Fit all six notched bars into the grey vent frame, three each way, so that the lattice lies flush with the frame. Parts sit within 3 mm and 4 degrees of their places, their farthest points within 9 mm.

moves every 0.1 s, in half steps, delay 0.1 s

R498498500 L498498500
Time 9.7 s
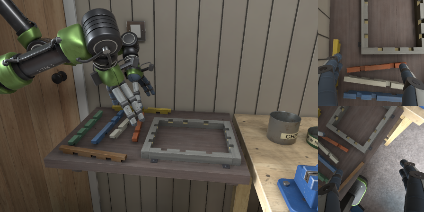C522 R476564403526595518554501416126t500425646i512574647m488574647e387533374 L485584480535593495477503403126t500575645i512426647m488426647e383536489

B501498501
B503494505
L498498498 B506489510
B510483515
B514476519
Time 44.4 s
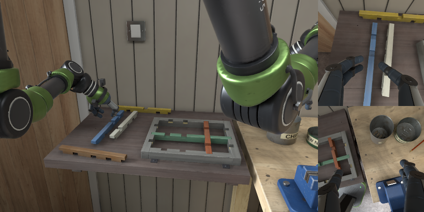C522 R592563419509595530595501470126t500425646i512574647m488574647e542532340 L445598472508585553598502481033t500526645i512475646m488475647e418548359

hold
hold
L502506506490500504500
L504514512478500506500
L504522516466500510500
L504528516458500511500
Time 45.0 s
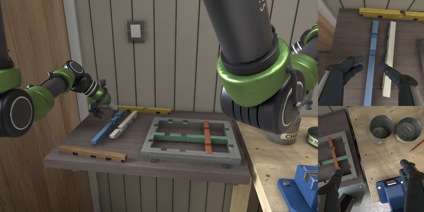C522 R592563418509595531595501470126t500425646i512574647m488574647e542532340 L445599473506588547598503481033t500526645i512475646m488475647e418549365

L502530514456500511500
L502530512458500511500
L500536506470500508500
L500540502482500506500
L498540498t500496499i500503499m500504499
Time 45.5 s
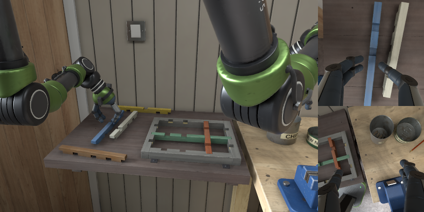C522 R592563419509595530595501470126t500425646i512574647m488574647e542532340 L446606475500597524598505480033t500526645i512475646m488475647e419550380

L500534498t500497500i500503500m500503500
L500524498t500496499m500503499
L500516498t500488497i500509498m500509498
Lt500499500i500501500m500501500
Lt500492497i500507498m500507498
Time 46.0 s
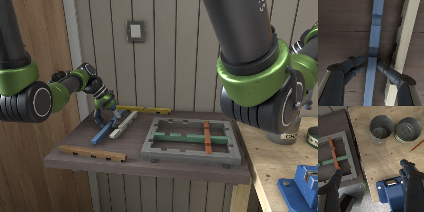C522 R592563419509595530595501470126t500425646i512574647m488574647e542532340 L446612475499598521598505480019t500517643i512481645m488481645e419550381

Lt500505502i500498501m500498501
Lt500500502i500501501m500501501
Lt500500501m500500501
Lt500489496i500509498m500508498
Lt500482492i500515495m500514495
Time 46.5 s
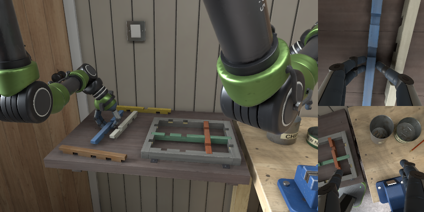C522 R592563419509595531595501470126t500425646i512574647m488574647e542532340 L446612475499598521598505480019t500518645i512482646m488482646e419550381

Lt500486494i500512496m500512496
Lt500487495i500512496m500513496
Lt500486494i500513495
Lm500514495
Lt500485494i500514495
hold
Lm500515495
Lt500484493i500515494m500515494
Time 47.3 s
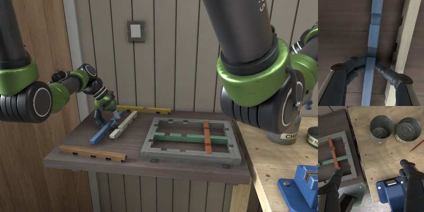C522 R592563419509595530595501470126t500425646i512574647m488574647e542532340 L446612475499598521598506480014t500515644i512484646m488484646e419550381

L500490500t500483493
L500478498t500483492m500516494
L498458498t500482492i500516494
L500442498
L504422500504498494500i500517493m500517493
L514410504508494488500t500480491i500518493m500518493
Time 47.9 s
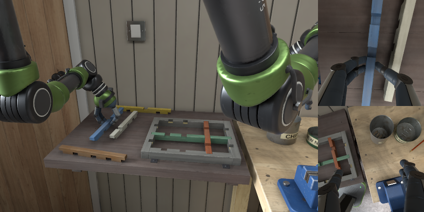C522 R592563419509595530595501470126t500425646i512574647m488574647e542532340 L446606475499598521598505480014t500515643i512484646m488484646e419550380

L526410506514490478500
L540420509520486470500
L550436509522482464500
L556452507525480460500
L560462507525480458500
